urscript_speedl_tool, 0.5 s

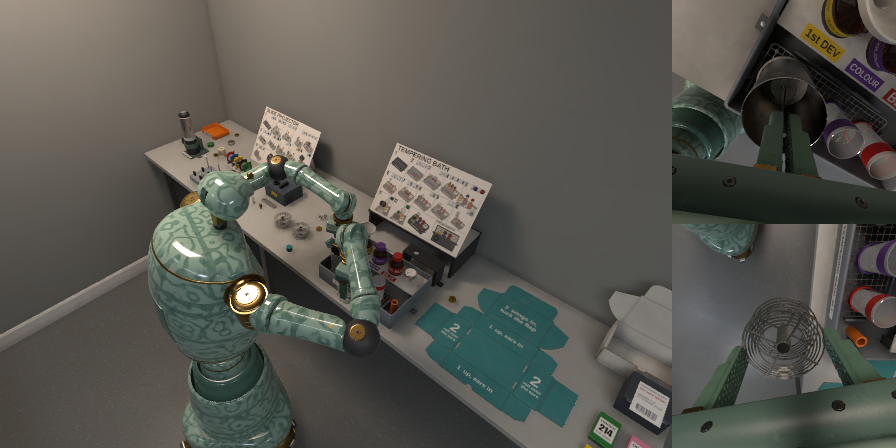R 48 976 830, 0 100 0, 49 0 87, 76. L 27 1040 1073, 0 100 0, 92 0 -40, 5. Base. Camera 2008, 0 65 76, 100 0 0

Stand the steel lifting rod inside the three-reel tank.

speedl(in_tool([0.000, 0.000, 0.000, 0.00, 0.00, 0.00]), a=5) # right
rq_move(92) # right
speedl(in_tool([0.001, -0.001, 0.034, 0.00, 0.00, 0.00]), a=5) # left
rq_move(241) # left
set_base([0.000, 0.000, 0.000])
